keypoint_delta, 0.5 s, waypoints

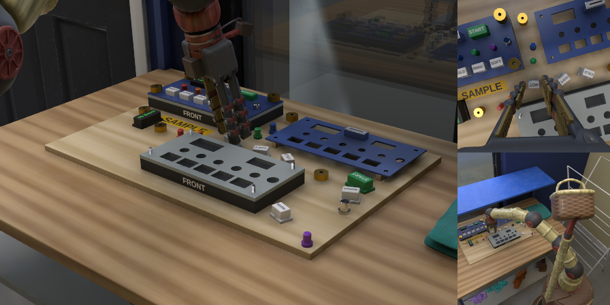R -17 537 1264, 20 97 14, 58 -1 -81, 40. Base. Camera 589, -1 42 91, 100 3 0

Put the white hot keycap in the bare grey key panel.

R501507501512500485490500516 B500499500
